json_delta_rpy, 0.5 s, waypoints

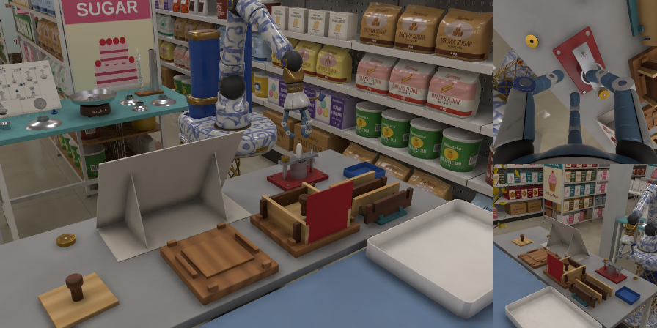R 464 35 155, 21 3 -98, 51 -86 8, 40, tips 0 -28 147, 24 14 147, -24 14 147. Base. Camera 1604 -944 700, -76 50 -41, 55 83 -1

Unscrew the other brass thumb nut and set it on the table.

{"arm": {"position": {"x": 26.0, "y": -56.4, "z": 12.4}, "rotation": {"roll": 5.2, "pitch": 9.4, "yaw": -58.9}, "thumb": {"thumb_x": 0.0, "thumb_y": 0.2, "thumb_z": 0.0}, "index": {"index_x": -0.4, "index_y": 0.4, "index_z": -0.1}, "middle": {"middle_x": 0.4, "middle_y": -0.3, "middle_z": -0.7}}, "base": {"forward": 0.1, "left": 0.2, "turn_left": 0.0}}
